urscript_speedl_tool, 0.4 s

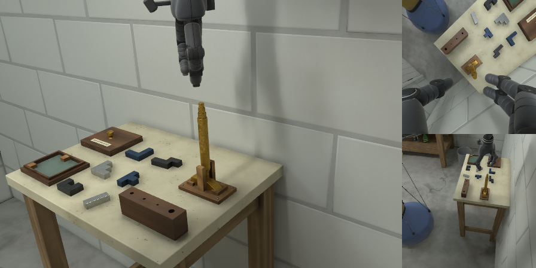R -29 212 805, 0 100 1, -10 -1 99, 64, tips 0 -44 170, 15 43 172, -15 42 172. Camera 509, -3 40 92, 100 7 0

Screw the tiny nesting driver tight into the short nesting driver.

speedl(in_tool([0.053, -0.050, -0.086, 0.00, 0.00, 0.01]), a=5)
rq_move(148)
set_thumb([0.000, 0.000, 0.000])
set_index([0.000, 0.000, 0.000])
set_middle([0.000, 0.000, 0.000])
